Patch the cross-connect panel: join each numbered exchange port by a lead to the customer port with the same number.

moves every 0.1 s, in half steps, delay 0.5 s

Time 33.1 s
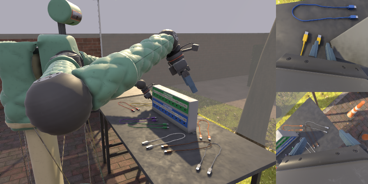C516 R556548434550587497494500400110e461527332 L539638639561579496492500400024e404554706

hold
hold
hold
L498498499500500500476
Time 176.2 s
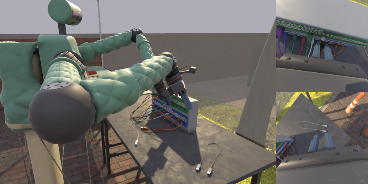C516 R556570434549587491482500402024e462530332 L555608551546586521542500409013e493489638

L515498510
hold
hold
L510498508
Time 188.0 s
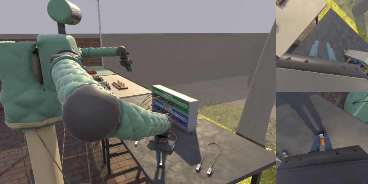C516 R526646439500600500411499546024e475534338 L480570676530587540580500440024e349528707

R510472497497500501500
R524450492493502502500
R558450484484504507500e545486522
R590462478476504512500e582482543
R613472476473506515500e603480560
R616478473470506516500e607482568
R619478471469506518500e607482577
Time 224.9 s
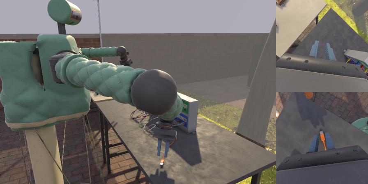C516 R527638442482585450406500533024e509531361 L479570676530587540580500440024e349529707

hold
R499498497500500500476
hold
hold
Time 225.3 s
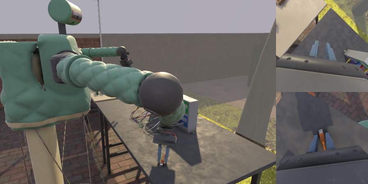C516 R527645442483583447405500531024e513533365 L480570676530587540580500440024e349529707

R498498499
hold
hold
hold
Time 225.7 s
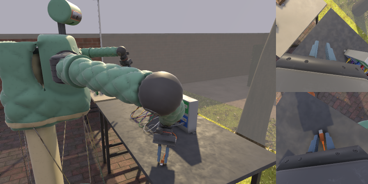C516 R527645441483583447405500530024e513533365 L480570676530587540580500440024e349529707

hold
R500472500500496500500
R500448504500488500500
R503442514503470499500
R506446524504452500500
R507450531504442500500
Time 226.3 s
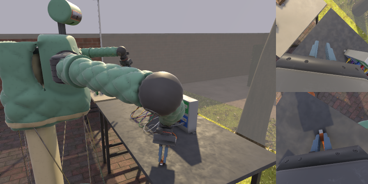C516 R527645442483583447405500530013e513533365 L480570676530587540580500440024e349529707

R508452533503440499500e514474514
R509454538503440499500e517468517
R510454545504442501500
R511456549502442501500
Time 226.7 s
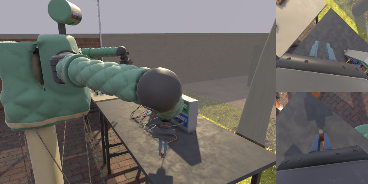C516 R528635444491584446401500515013e512530364 L480570676530587540580500440024e349529707

R511460554502440501500
R513460559502440501500e513500516
R515460562500440500500e513502511
R513462561500440500500e515488521
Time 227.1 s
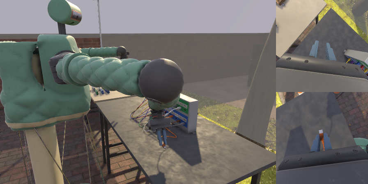C516 R530625452515585450404500471013e513525366 L480570676530587540580500440024e349529707

R514460568501440498500e519474523
R515464570502440501500e516474524
R520468570502440501500e512474518
R525470574502440501500e515474523
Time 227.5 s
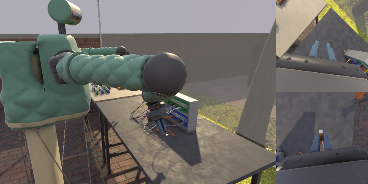C516 R533617464534586461425499433013e516521369 L480570676530587540580500440024e349529707

R528474576501440498500e517478528
R533480580501440498500e520476531
R542486585502440501500
R548490590502440501500
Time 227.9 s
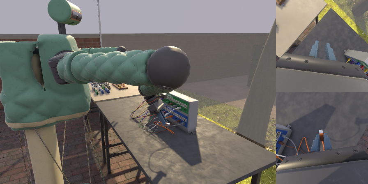C516 R537609479547586480462499408013e519517372 L480570676530587540580500440024e349529707

R557494591502444501500
R571504582502460501500e536486557
R579512567500476500500e539490560
R567518543e532502549
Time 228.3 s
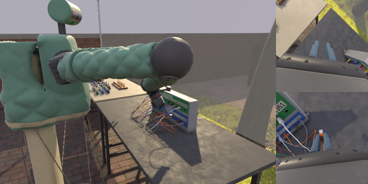C516 R545604499551586505511499401013e523510379 L480570676530587540580500440024e349529707

R550520526e526508538
R525516508503500499500e515508523
R507504498e506504511
Re505502510
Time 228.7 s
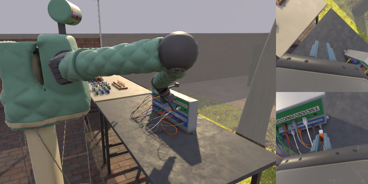C516 R557605515547586520539500408013e528508387 L480570676530587540580500440024e349529707

hold
hold
hold
hold
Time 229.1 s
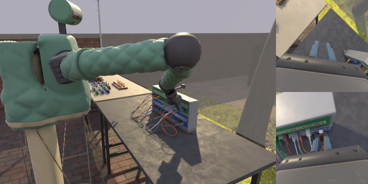C516 R566609520547586522542500409013e532508394 L480570676530587540580500440024e349529707

R506498502
R515498506
R519498507
R517498507
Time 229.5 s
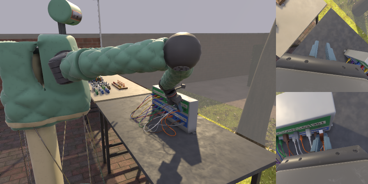C516 R566609520547586522542500409013e532508394 L480570676530587540580500440024e349529707

R515496506
R515496506
R517496507
R519498507
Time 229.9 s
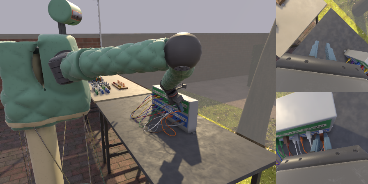C516 R568609522547586522542500409013e533508395 L480570676530587540580500440024e349529707

R517498507
hold
hold
R504498500
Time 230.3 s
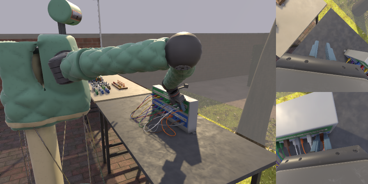C516 R571609523546586521542500409013e534508397 L480570676530587540580500440024e349529707

R499496497
R497496497
R496496499501500498500
hold
hold
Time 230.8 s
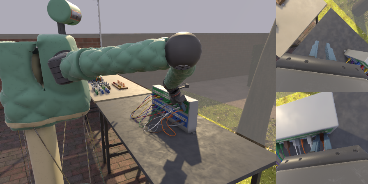C516 R572609523546586521542500409013e534508398 L480570676530587540580500440024e349528707

R496496499500500500511
hold
hold
hold
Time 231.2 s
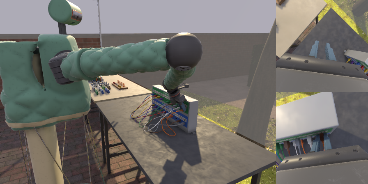C516 R572609523547586521542500409013e534508397 L480570676530587540580500440024e349529707

R499498497
hold
hold
hold
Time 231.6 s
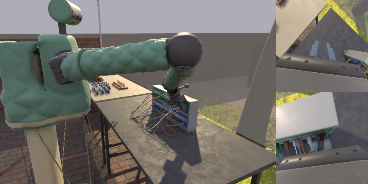C516 R572609523547586521542499409024e534508397 L480570676530587540580500440024e349529707

hold
hold
R497496497
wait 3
R486472486
R470446471
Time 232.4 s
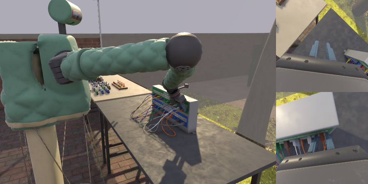C516 R572609523547586521542500409024e534508397 L480570676530587540580500440024e349529707

R462424449e461468442
R458414427e444466424
R461412414499500502500e431474408
R461414407e421482405
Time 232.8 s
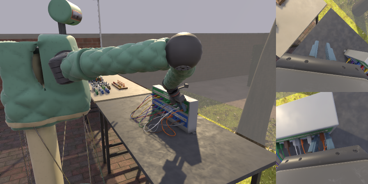C516 R571608523547586521542499409024e534508397 L480570676530587540580500440024e349529707

R463412404e412492401
R463418408499500502500e412504407
R470432424
R479452444499500502500
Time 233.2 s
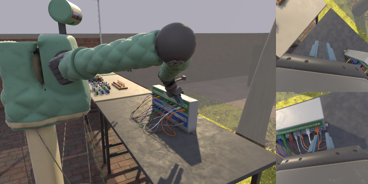C516 R563592511547586521542500409024e525502384 L480570676530587540580500440024e349529707

R490472470
R495490490
hold
hold
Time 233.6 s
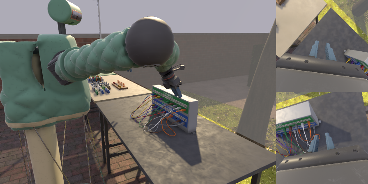C516 R555573491546586521542500409024e502502358 L479570676530587540580500440024e349529707

hold
hold
hold
hold
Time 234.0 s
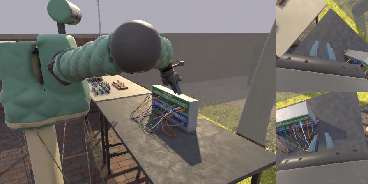C516 R554570487545587521542500409024e498503355 L480570676530587540580500440024e349528707

hold
hold
hold
hold
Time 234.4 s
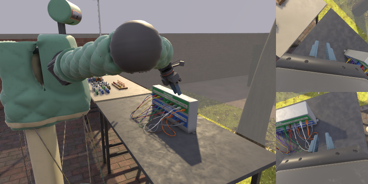C516 R554570487545587521542500409024e498503355 L480570676530587540580500440024e349529707

hold
hold
hold
hold
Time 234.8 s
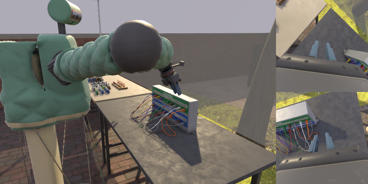C516 R554570487545587521542500409024e498503355 L480570676530587540580500440024e349528707

hold
hold
hold
hold
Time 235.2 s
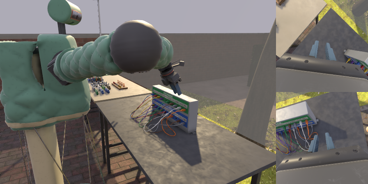C516 R554570487545587521542500409024e498503355 L480570676530587540580500440024e349529707

done
